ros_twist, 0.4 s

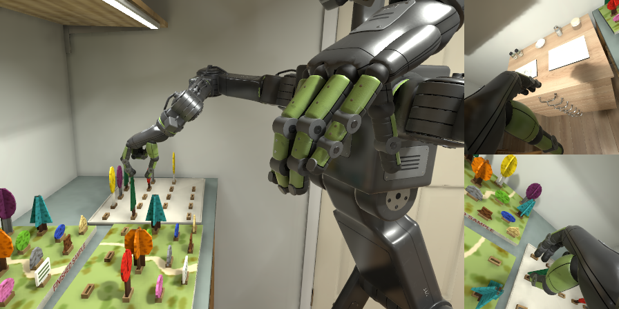R 459 -297 1017, 8 -14 -99, 92 -38 13, 26, tips 15 26 125, 24 67 125, 6 67 126, -10 40 66, -21 39 59. L 358 360 1204, 0 0 -100, -100 0 0, 96, tips 15 12 123, 21 -106 124, 4 -106 125, -13 -107 122, -28 -104 102. Base. Camera 553 587 1282, -36 -90 -24, -93 37 2

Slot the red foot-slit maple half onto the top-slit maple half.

right_twist: {linear: {x: -0.044, y: -0.224, z: -0.001}, angular: {x: 0.07, y: -0.03, z: 0.06}}
right_gripper: {position: 0.026}
right_thumb: {thumb_x: 0.000, thumb_y: 0.000, thumb_z: 0.000}
right_index: {index_x: 0.000, index_y: 0.000, index_z: 0.000}
right_middle: {middle_x: 0.000, middle_y: 0.000, middle_z: 0.000}
right_ring: {ring_x: 0.000, ring_y: 0.000, ring_z: 0.000}
right_little: {little_x: 0.000, little_y: 0.000, little_z: 0.000}
left_twist: {linear: {x: 0.000, y: -0.002, z: 0.000}, angular: {x: 0.00, y: 0.00, z: 0.00}}
left_gripper: {position: 0.096}
left_thumb: {thumb_x: 0.000, thumb_y: 0.000, thumb_z: 0.000}
left_index: {index_x: 0.000, index_y: 0.000, index_z: 0.000}
left_middle: {middle_x: 0.000, middle_y: 0.000, middle_z: 0.000}
left_ring: {ring_x: 0.000, ring_y: 0.000, ring_z: 0.000}
left_little: {little_x: 0.000, little_y: 0.000, little_z: 0.000}
cmd_vel: {linear: {x: 0.000, y: 0.000}, angular: {z: 0.000}}
